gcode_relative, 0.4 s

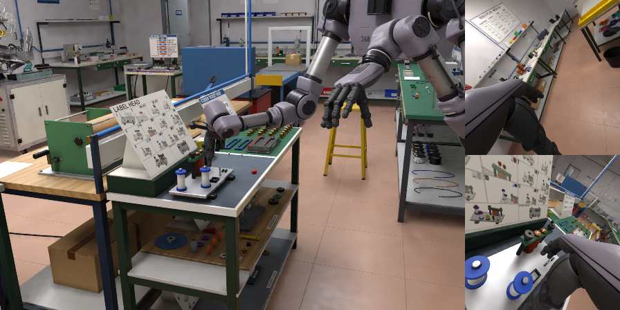R 460 -432 934, 7 -4 -100, -46 -89 0, 94, tips 15 -7 124, 25 100 125, 5 104 125, -11 40 66, -27 38 59. L 439 231 1196, 13 16 -98, -99 11 -12, 96, tips 15 12 123, 26 -105 124, 5 -106 125, -16 -106 122, -40 -102 103. Base. Camera 1144 921 1424, -48 -83 -30, -86 51 -2

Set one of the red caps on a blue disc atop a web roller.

T1 G91 G1 X-81.1 Y-28.2 Z-17.8 A0.2 B1.7 C9.2 S60.7
T1 M100 (thumb) 0.2 13.7 0.3
T1 M100 (index) -1.3 -14.0 0.2
T1 M100 (middle) 0.0 -14.5 0.0
